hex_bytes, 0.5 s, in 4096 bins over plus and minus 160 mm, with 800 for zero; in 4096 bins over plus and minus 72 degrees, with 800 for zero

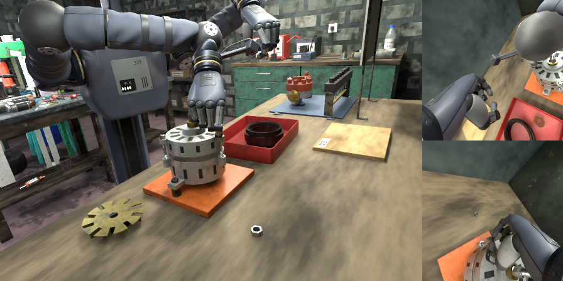R -2 203 531, 0 100 0, -5 0 -100, 4, tips 17 33 106, 18 60 108, 6 45 63, -10 42 56, -22 42 51. L 113 72 709, 0 100 -1, -39 1 92, 6, tips 18 -32 106, 18 -62 108, 7 -44 74, -10 -40 66, -21 -39 60. Camera 345, -3 37 93, 100 9 0

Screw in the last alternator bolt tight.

80E82080780C7FD183F228008147FD7F280980680080A8518067F982D8047EE83A8037FF800800800801F0F800800800800800800800800800800800800800800800
